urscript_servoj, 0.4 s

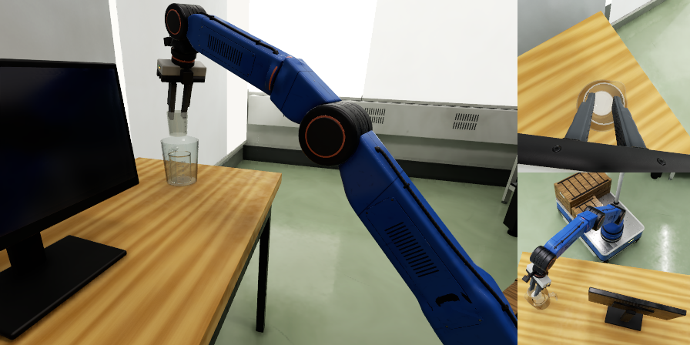R joints 68 39 29 -7 90 -163, 594 -945 987, 3 -38 -92, -100 -7 0, 30. Camera 867 -24 1130, -51 -80 -33, -85 53 4
servoj([1.1822, 0.6780, 0.5038, -0.1184, 1.5789, -2.8424])
rq_move(195)

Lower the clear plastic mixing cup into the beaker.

servoj([1.1825, 0.6546, 0.5736, -0.1185, 1.5323, -2.8376])
rq_move(184)
